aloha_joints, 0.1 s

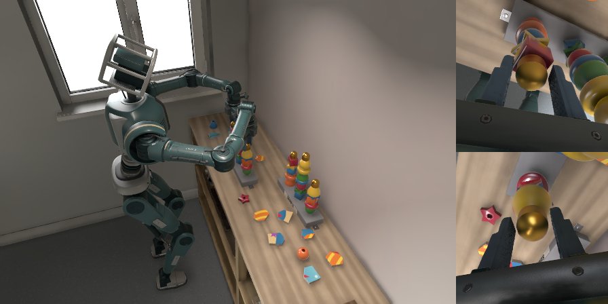R joints 87 35 -78 91 -92 100 -73, 498 -161 219, 0 0 -100, 79 62 0, 41. L joints 90 16 -82 80 -92 98 74, 501 36 218, 0 0 -100, 17 -99 0, 41. Torso joints 410. Base. Camera 59 -1300 1166, 22 75 -63, 95 -31 -3
[1.564, 0.279, -1.430, 1.404, -1.603, 1.706, 1.291, 0.37, 1.514, 0.616, -1.359, 1.590, -1.614, 1.753, -1.272, 0.38, 0.410, 0.000, 0.000, 0.000]

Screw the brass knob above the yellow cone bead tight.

[1.561, 0.278, -1.425, 1.402, -1.606, 1.711, 1.796, 0.37, 1.516, 0.617, -1.363, 1.592, -1.613, 1.750, -1.776, 0.38, 0.410, 0.000, 0.000, 0.000]
